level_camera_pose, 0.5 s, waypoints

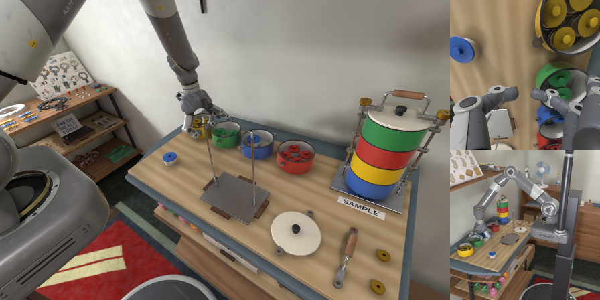R -137 466 719, 7 100 -3, 69 -3 73, 22, tips 0 -24 158, 30 117 163, 0 21 160, -30 119 162. Base. Camera 582, -7 62 78, 99 11 0
R466617430507600497569497573022t500500500i500500500m500500500r500500500 B500500500

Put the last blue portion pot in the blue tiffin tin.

R430620414499600500590500543021t500501500i500507495r500506495
